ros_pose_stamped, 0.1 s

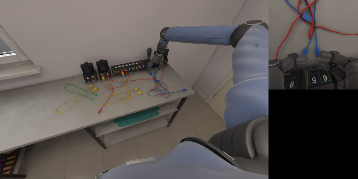R 857 -482 62, 13 7 -99, 21 97 10, 27, tips 0 -25 159, 15 24 160, -15 24 160. Base. Head -19 49. Camera 131 -33 721, 62 -21 -76, -32 -95 0
pose: {position: {x: 0.8570, y: -0.4817, z: 0.0623}, orientation: {x: 0.111, y: 0.991, z: 0.043, w: 0.063}}
gripper: {position: 0.0270}
thumb: {thumb_x: 0.0000, thumb_y: -0.0253, thumb_z: 0.1589}
index: {index_x: 0.0152, index_y: 0.0240, index_z: 0.1604}
middle: {middle_x: -0.0152, middle_y: 0.0244, middle_z: 0.1604}
base: {forward: 0.0000, left: 0.0000, turn_left: 0.000}
head: {pan: -0.325, tilt: 0.851}

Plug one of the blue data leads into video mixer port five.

pose: {position: {x: 0.8580, y: -0.5046, z: 0.0471}, orientation: {x: 0.120, y: 0.990, z: 0.037, w: 0.070}}
gripper: {position: 0.0273}
thumb: {thumb_x: 0.0000, thumb_y: -0.0254, thumb_z: 0.1589}
index: {index_x: 0.0152, index_y: 0.0241, index_z: 0.1603}
middle: {middle_x: -0.0152, middle_y: 0.0245, middle_z: 0.1606}
base: {forward: 0.0001, left: 0.0000, turn_left: 0.000}
